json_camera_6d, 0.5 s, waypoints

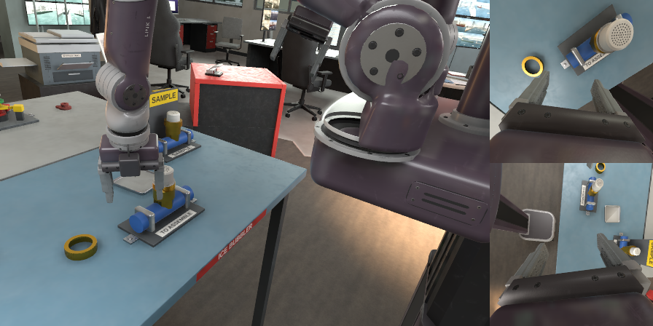R 119 -245 815, -41 91 6, -90 -42 10, 94. L -214 57 652, -12 78 61, 97 -4 25, 81. Base. Camera 490, 11 -89 -44
{"right": {"position": [0.119, -0.245, 0.815], "rotation": [-0.117, 0.012, -0.993, -0.903, -0.417, 0.102], "gripper": 0.094}, "left": {"position": [-0.214, 0.057, 0.652], "rotation": [-0.217, -0.619, 0.755, 0.969, -0.040, 0.245], "gripper": 0.081}, "base": [0.000, 0.000, 0.000]}

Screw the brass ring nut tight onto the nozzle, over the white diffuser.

{"right": {"position": [0.119, -0.245, 0.815], "rotation": [-0.117, 0.013, -0.993, -0.904, -0.416, 0.101], "gripper": 0.094}, "left": {"position": [-0.319, 0.130, 0.653], "rotation": [-0.102, -0.453, 0.886, 0.989, 0.049, 0.139], "gripper": 0.081}, "base": [0.000, 0.000, 0.000]}
